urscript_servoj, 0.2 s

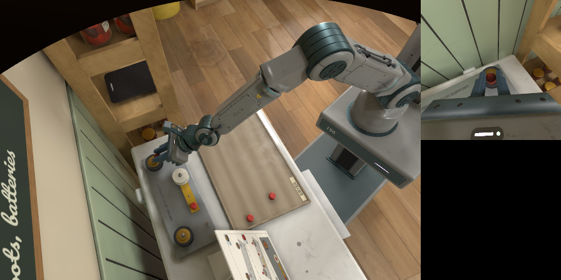R joints 21 45 -9 93 -143 11 -24, 694 -370 93, 60 -52 -60, -65 -76 0, 20. Torso joints 520. Base. Camera 799 107 919, -28 -42 -86, -75 66 -8
servoj([0.3633, 0.7933, -0.1558, 1.6147, -2.4877, 0.1948, -0.4116])
rq_move(209)
set_torso([0.520])
set_base([0.000, 0.000, 0.0000])

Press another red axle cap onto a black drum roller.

servoj([0.3581, 0.8379, -0.1772, 1.5439, -2.4683, 0.1636, -0.4202])
rq_move(255)
set_base([0.000, 0.000, -0.0005])
